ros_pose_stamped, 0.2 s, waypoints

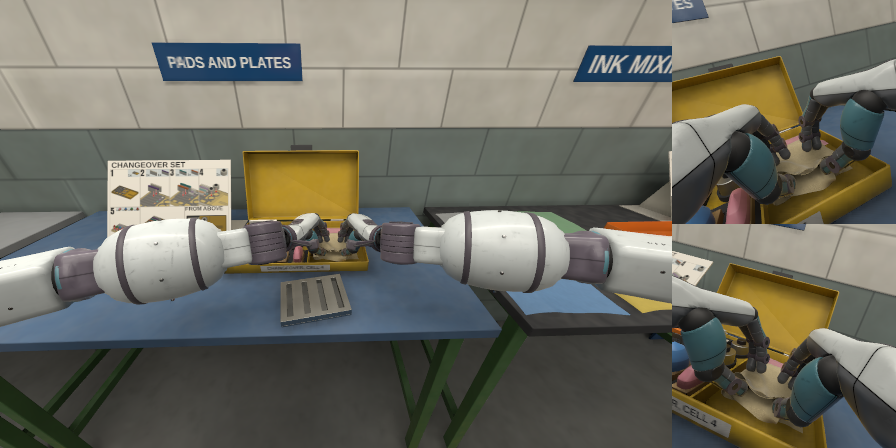R 846 -26 903, 38 37 -85, 90 8 44, 25, tips 21 35 153, 30 81 154, 6 81 154. L 844 42 906, 39 -37 -84, -90 7 -44, 26, tips 21 -35 153, 30 -81 154, 6 -81 154. Base. Camera 258 0 1300, 88 0 -48, 0 -100 0
right_pose: {position: {x: 0.8459, y: -0.0260, z: 0.9031}, orientation: {x: 0.621, y: 0.734, z: 0.274, w: 0.029}}
right_gripper: {position: 0.0251}
right_thumb: {thumb_x: 0.0214, thumb_y: 0.0352, thumb_z: 0.1534}
right_index: {index_x: 0.0297, index_y: 0.0808, index_z: 0.1543}
right_middle: {middle_x: 0.0059, middle_y: 0.0806, middle_z: 0.1545}
left_pose: {position: {x: 0.8442, y: 0.0421, z: 0.9061}, orientation: {x: -0.625, y: 0.729, z: -0.277, w: 0.029}}
left_gripper: {position: 0.0257}
left_thumb: {thumb_x: 0.0213, thumb_y: -0.0348, thumb_z: 0.1530}
left_index: {index_x: 0.0298, index_y: -0.0810, index_z: 0.1544}
left_middle: {middle_x: 0.0057, middle_y: -0.0808, middle_z: 0.1542}
base: {forward: 0.0000, left: 0.0000, turn_left: 0.000}

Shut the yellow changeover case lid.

right_pose: {position: {x: 0.8409, y: -0.0265, z: 0.9048}, orientation: {x: 0.621, y: 0.734, z: 0.274, w: 0.029}}
right_gripper: {position: 0.0252}
right_thumb: {thumb_x: 0.0215, thumb_y: 0.0347, thumb_z: 0.1537}
right_index: {index_x: 0.0296, index_y: 0.0814, index_z: 0.1550}
right_middle: {middle_x: 0.0058, middle_y: 0.0808, middle_z: 0.1546}
left_pose: {position: {x: 0.8390, y: 0.0421, z: 0.9079}, orientation: {x: -0.625, y: 0.729, z: -0.277, w: 0.029}}
left_gripper: {position: 0.0255}
left_thumb: {thumb_x: 0.0213, thumb_y: -0.0350, thumb_z: 0.1530}
left_index: {index_x: 0.0304, index_y: -0.0819, index_z: 0.1551}
left_middle: {middle_x: 0.0057, middle_y: -0.0814, middle_z: 0.1550}
base: {forward: 0.0001, left: 0.0000, turn_left: 0.000}
